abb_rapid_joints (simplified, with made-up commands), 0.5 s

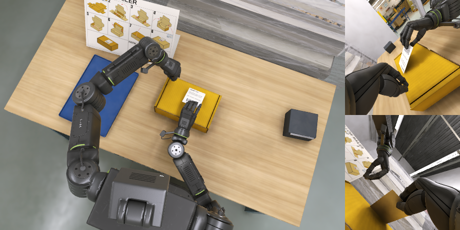R joints 5 8 -50 106 96 51 -105, 502 6 944, 90 -7 -43, 44 10 89, 0, tips 13 35 103, 17 43 105, 4 42 105, -9 50 101, -28 56 95. L joints 66 31 -62 68 97 -76 -61, 583 124 936, 0 0 -100, -1 100 0, 0, tips 13 -38 104, 18 -46 105, 3 -41 105, -11 -42 102, -23 -43 92. Torso joints 739. Base. Camera 95 -60 2165, 26 9 -96, 37 -93 1
T_ROB_R: MoveAbsJ [5.4,8.0,-50.0,106.4,96.0,50.6,-105.3], v10, fine, tool0;
T_ROB_R: g_MoveTo 0.0;
T_ROB_R: Set_thumb [13.1,34.6,103.4];
T_ROB_R: Set_index [17.1,43.3,104.8];
T_ROB_R: Set_middle [4.0,42.2,105.2];
T_ROB_R: Set_ring [-9.5,49.5,101.4];
T_ROB_R: Set_little [-28.2,55.9,95.0];
T_ROB_L: MoveAbsJ [66.1,30.9,-62.2,67.6,97.4,-76.3,-61.5], v10, fine, tool0;
T_ROB_L: g_MoveTo 0.0;
T_ROB_L: Set_thumb [12.6,-37.8,104.1];
T_ROB_L: Set_index [18.4,-45.7,105.4];
T_ROB_L: Set_middle [2.8,-40.7,105.2];
T_ROB_L: Set_ring [-10.7,-42.0,102.0];
T_ROB_L: Set_little [-23.3,-43.4,92.0];
Set_torso [739.5];
Set_base [0.0,0.0,0.0];

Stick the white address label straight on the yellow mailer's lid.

T_ROB_R: MoveAbsJ [3.2,9.3,-52.1,102.7,89.6,52.4,-97.3], v80, fine, tool0;
T_ROB_R: Set_thumb [14.2,47.6,98.2];
T_ROB_R: Set_index [16.6,34.0,100.9];
T_ROB_R: Set_middle [3.5,38.2,102.8];
T_ROB_R: Set_ring [-9.5,49.6,101.4];
T_ROB_R: Set_little [-28.3,56.0,95.3];
T_ROB_L: MoveAbsJ [66.1,30.9,-62.2,67.5,97.4,-76.3,-61.5], v10, fine, tool0;
T_ROB_L: Set_thumb [12.7,-40.2,103.3];
T_ROB_L: Set_index [17.8,-43.5,104.6];
T_ROB_L: Set_middle [3.1,-39.9,104.7];
T_ROB_L: Set_ring [-10.7,-41.9,102.0];
T_ROB_L: Set_little [-23.4,-44.2,92.0];
Set_base [-0.1,-0.2,0.0];
